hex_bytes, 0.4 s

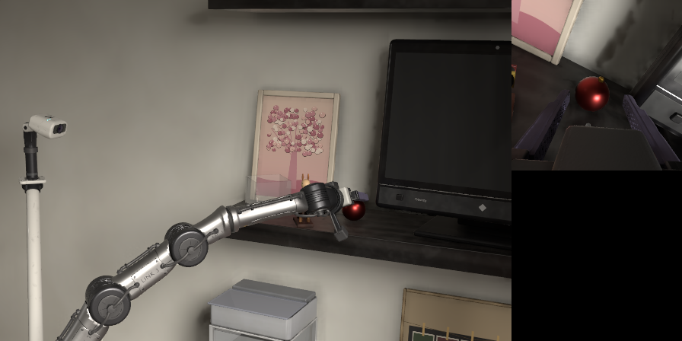R 229 399 1719, 41 24 88, 88 -37 -31, 72. Camera 455, 0 18 98, 100 -1 0

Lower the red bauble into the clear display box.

84C7BBA1B7FF7CC7FE2CD
